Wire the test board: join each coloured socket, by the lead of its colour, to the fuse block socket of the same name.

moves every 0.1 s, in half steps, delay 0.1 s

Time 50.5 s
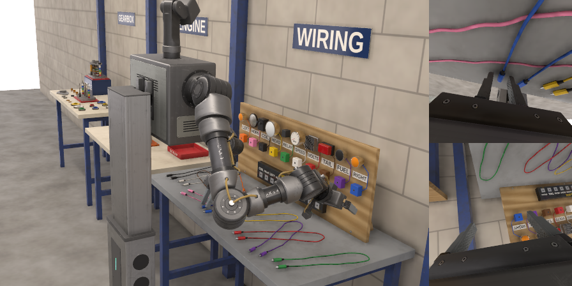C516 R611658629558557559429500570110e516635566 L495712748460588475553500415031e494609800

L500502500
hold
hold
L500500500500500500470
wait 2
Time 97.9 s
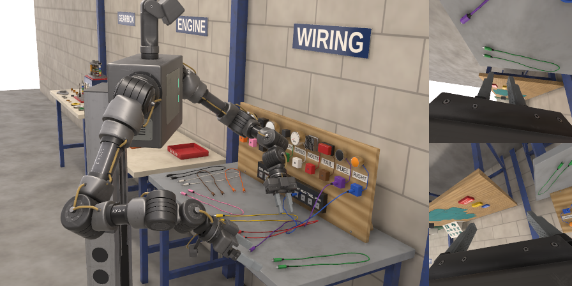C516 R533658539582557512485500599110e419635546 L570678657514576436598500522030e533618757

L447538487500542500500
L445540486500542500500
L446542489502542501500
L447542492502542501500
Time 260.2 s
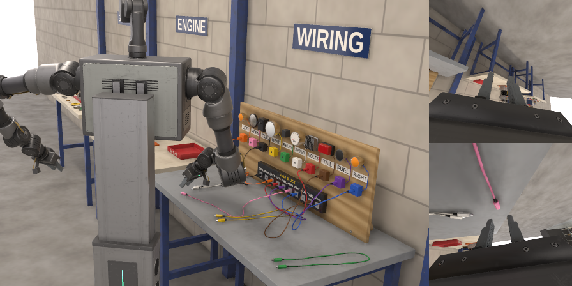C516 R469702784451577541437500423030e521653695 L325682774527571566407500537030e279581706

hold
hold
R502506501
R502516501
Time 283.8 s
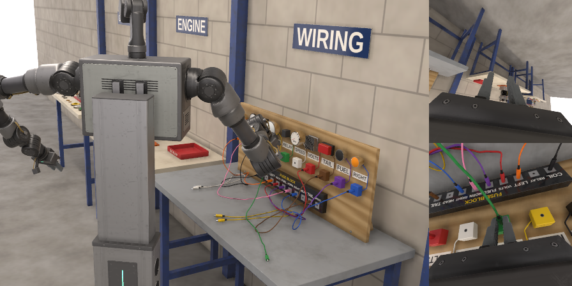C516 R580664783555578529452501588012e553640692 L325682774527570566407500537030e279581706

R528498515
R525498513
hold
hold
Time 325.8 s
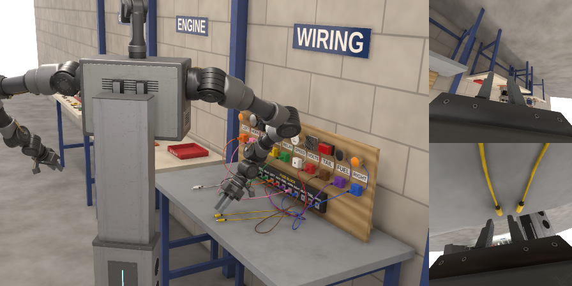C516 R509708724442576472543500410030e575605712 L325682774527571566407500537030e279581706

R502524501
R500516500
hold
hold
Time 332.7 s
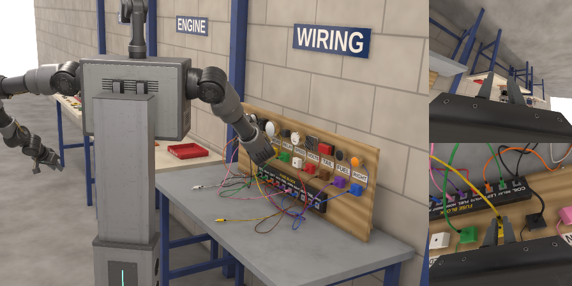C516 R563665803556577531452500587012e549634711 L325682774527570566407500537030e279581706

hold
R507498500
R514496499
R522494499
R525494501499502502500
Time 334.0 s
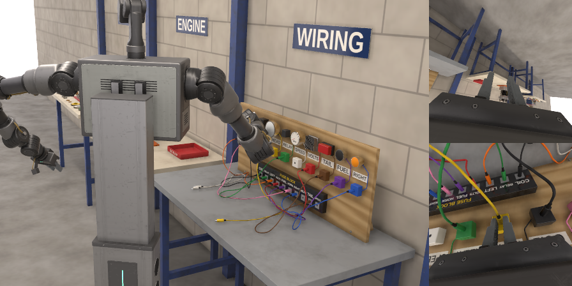C516 R570664804555579529452501588013e549633713 L324682773527570566407500537030e279581705

hold
R519498511
hold
R514500508
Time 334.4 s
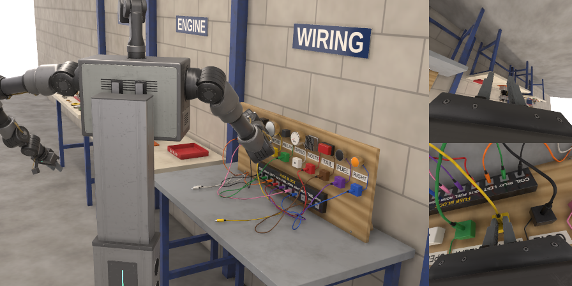C516 R571664805555578529452501588012e549633713 L325682774527570566407500537030e279581705

R503500502
R498500499
hold
R498500499
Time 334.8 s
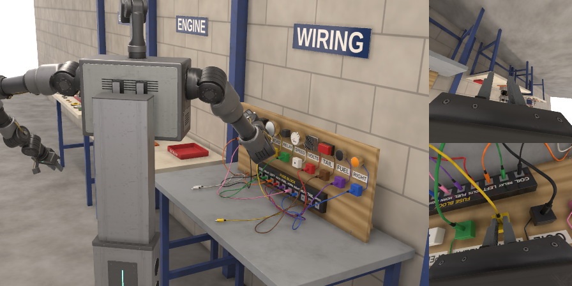C516 R571664805555578530452500588012e550633713 L325682774527570566407500538030e279581706

hold
hold
R498500499500500500518
hold
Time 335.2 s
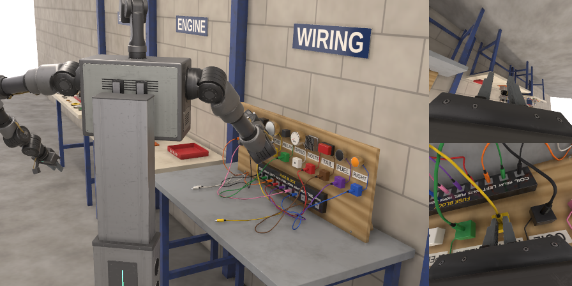C516 R571664805556577530452500588012e550633712 L325682774527570566407500538030e279581706

hold
hold
hold
hold
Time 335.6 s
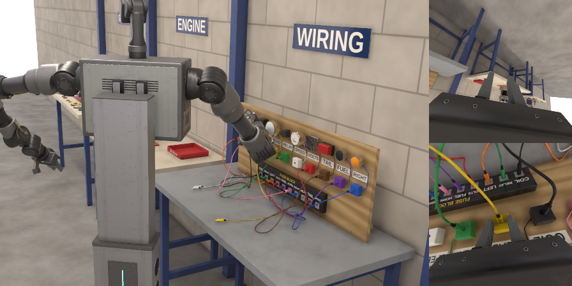C516 R570664805556577531452500588030e550633712 L325682774527570566407500537030e279581706

hold
hold
hold
R495494497
R490488494
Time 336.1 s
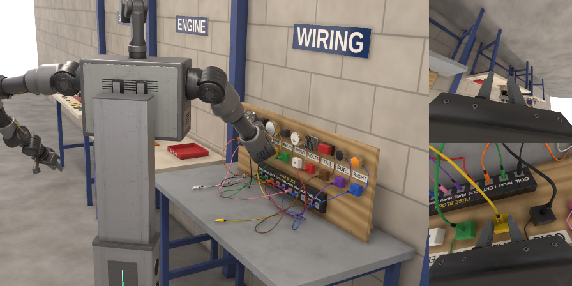C516 R570664805556577531452500588030e550633712 L325682774527570566407500537030e279581706

R476476486
R465466477498498499500
R456462464500492496500
R453462453501486494500
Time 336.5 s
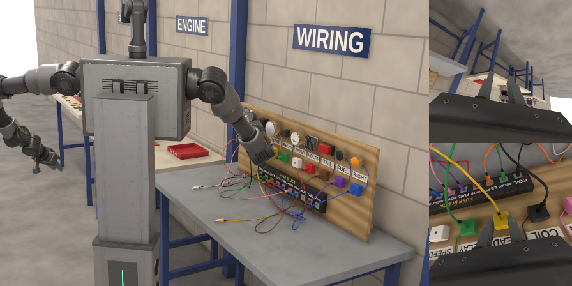C516 R566660802556577531452500588030e549634711 L325682774527571566407500537030e279581706

R462474442504478493500
R475488436506472490500e513524419
R486500433507466488500e525518400
R493504433507462488500e537506392
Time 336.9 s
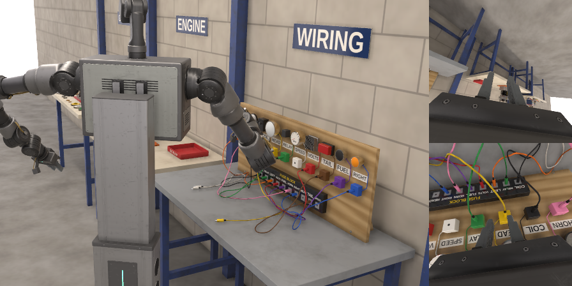C516 R559654792555574540440501580030e550639700 L325682774527570566407500538030e279581706

R496506437508460491500e544494387
R496508440508462491500e558474390
R496508444510462492500e589434402
R496510449509462493500e618390416
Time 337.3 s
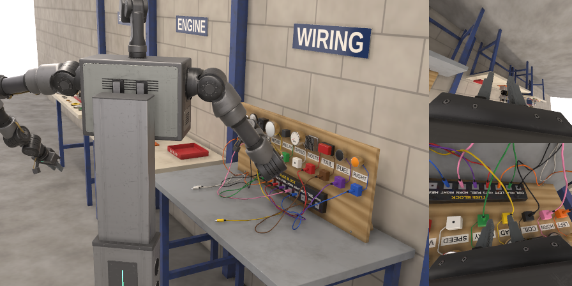C516 R557655779547567557422502562030e558638678 L325682774527570566407500538030e279581706

R498514450508460495500e602384419
R500518449508460495500
R504516451508460495500
R503514453508458498500
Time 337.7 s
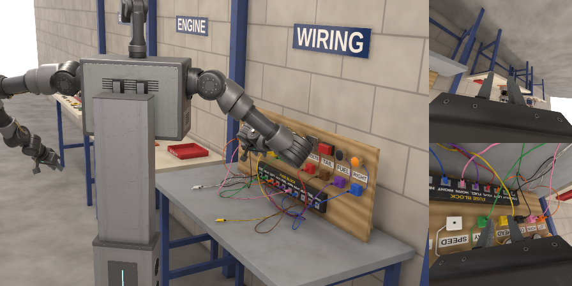C516 R557658769532562572408503539030e577618662 L325682774527570566407500538030e279581706

R502516457508458498500
R501518459505458499500
R500518461505458499500
R498520461504458500500
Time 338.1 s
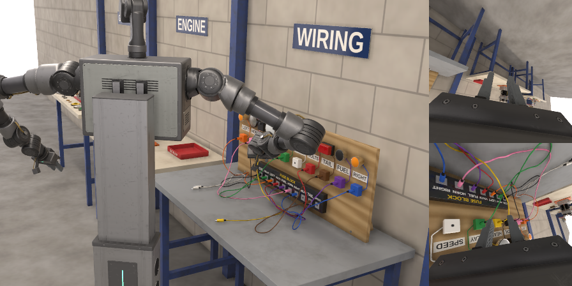C516 R557661760512558581401503512030e584602651 L325682774527570566407500538030e279581706

R491522460503458502500
R486522457502458501500
R480524455502458501500
R477526456500460500500
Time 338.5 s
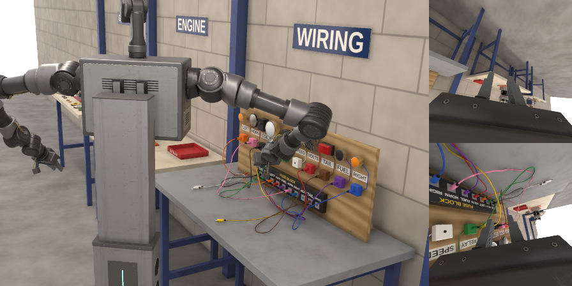C516 R556665752488556582401503484030e589588651 L325682774527570566407500538030e279581706

R475528457500458500500
R472528458500458500500
R469528458498458499500
R467528457497460498500
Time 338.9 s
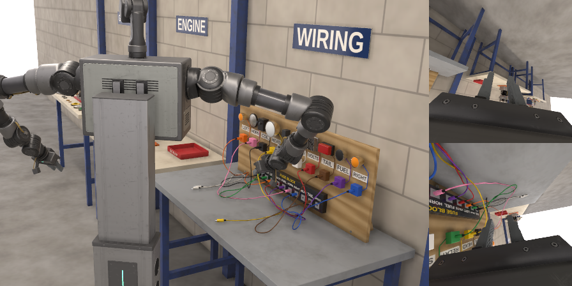C516 R551670743465555576410503456030e591584652 L325682774527570566407500537030e279581706

R466528459497458498500
R465530461497458498500
R464532462495458497500
R463534461493460496500
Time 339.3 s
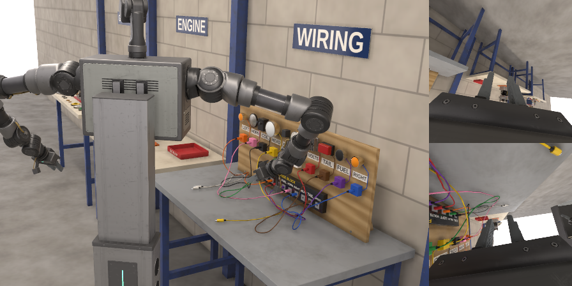C516 R544676735447557562426503433030e591585654 L325682774527570566407500537030e279581706

R461532465493460496500
R459534464494458494500
R458534465495458492500
R458534465495460492500
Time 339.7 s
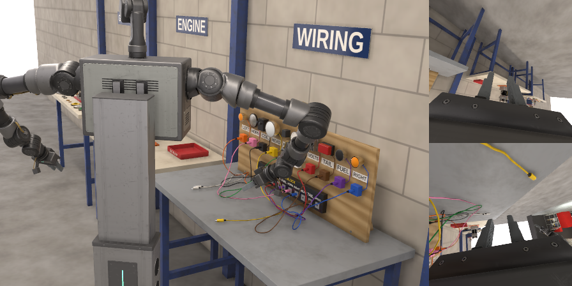C516 R536682728434561543447502415030e589591656 L325682774527570566407500537030e279581706

R455534466493460491500
R454536468494458490500
R455538471496458488500
R452538471496460488500
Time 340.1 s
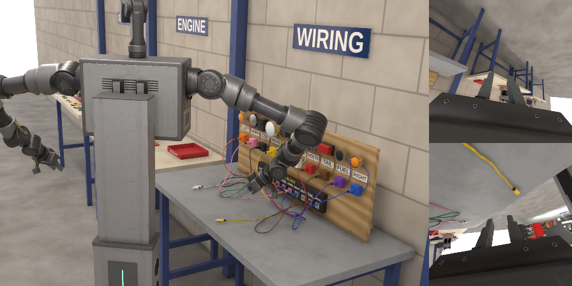C516 R528689722428566522472502404030e587599661 L325682774527571566407500537030e279581706

R449538472497460486500
R449538472497460486500e479544546
R454534475498464487500
R461530479497470489500
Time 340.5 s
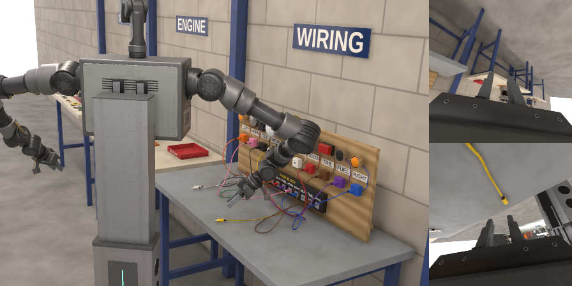C516 R518697716431572501499501400030e583609669 L325682774527571566407500537030e279581706

R472522485499478490500
R482516491500484493500
R490508497
hold
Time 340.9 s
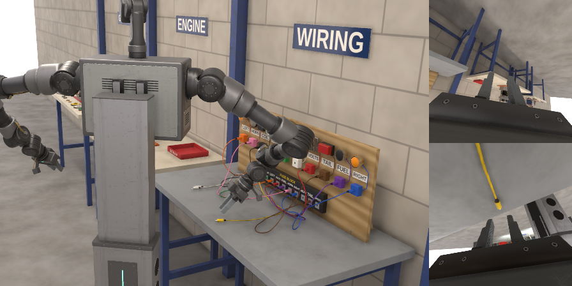C516 R512702713437577489516500401030e580615675 L325682774527571566407500537030e279581706

hold
R500500500
hold
R500502500
R500508500
R500518500502502501500
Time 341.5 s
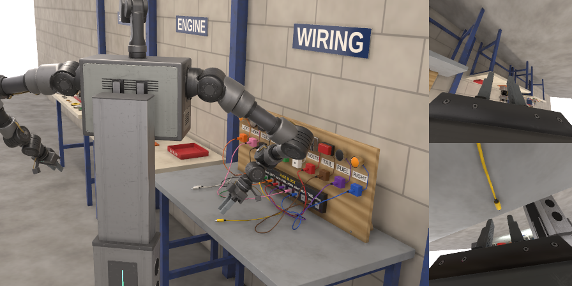C516 R512702713437577489517499402030e579615675 L325682774527570566407500537030e279581706

R500530500
R501538498
R501538498499502502500
R500530500
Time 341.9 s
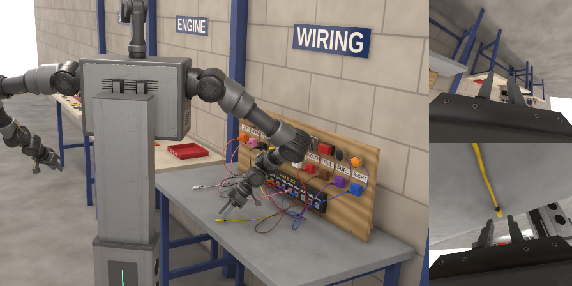C516 R512708713437577490516500401030e577618675 L325682774527570566407500537030e279581706

R500520500
R500510500
R500504500
hold
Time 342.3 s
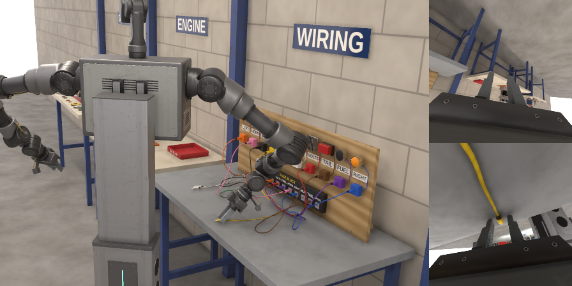C516 R512712713436576490516500401030e576621676 L325682774527571566407500537030e279581706

hold
R500500500500500500470
hold
hold
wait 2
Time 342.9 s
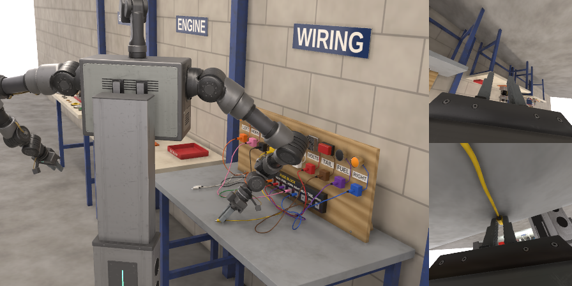C516 R512712713436576490516500401012e575621676 L325682774527570566407500537030e279581706

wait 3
R500492500
R500480500
R501464503501502498500
R502452504501508498500
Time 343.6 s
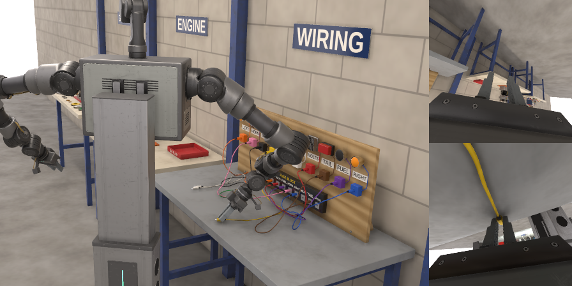C516 R512710713436576490516500401012e576620675 L325682774527570566407500537030e279581706

R507444509501516498500
R511444513500524500500
R515452518498532499500
R517462522499538497500
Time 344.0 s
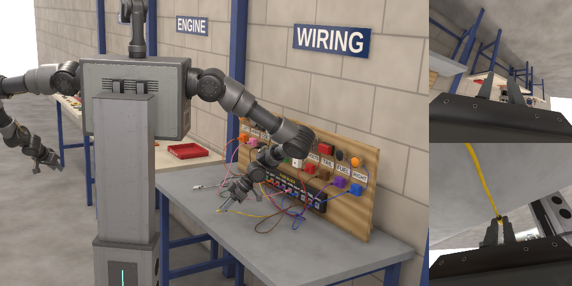C516 R513700714437577496506500400012e581613671 L325682774527570566407500538030e279581706

R521468524500540496500
R523472523500542496500
R523472523499542497500
R522474522501542498500
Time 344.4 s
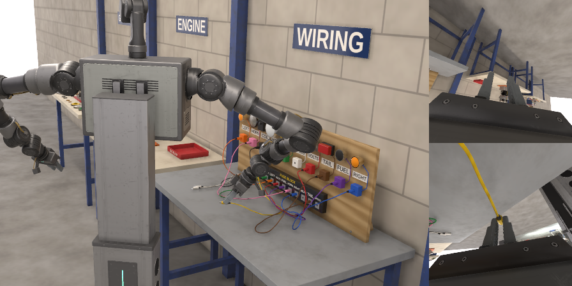C516 R517694719440579512480500402012e585605665 L325682774527570566407500538030e279581706

R524474522501542498500
R527474521499544497500
R529474522498542499500
R528476519498542499500
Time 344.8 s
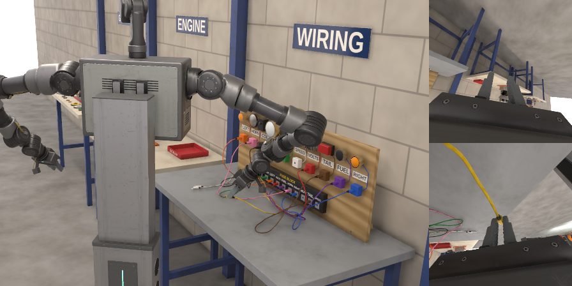C516 R522688723447580529452500412012e588598660 L325682774527570566407500538030e279581706

R529478517498542499500
R529480517499542497500
R531480518501542498500
R532482517500542500500
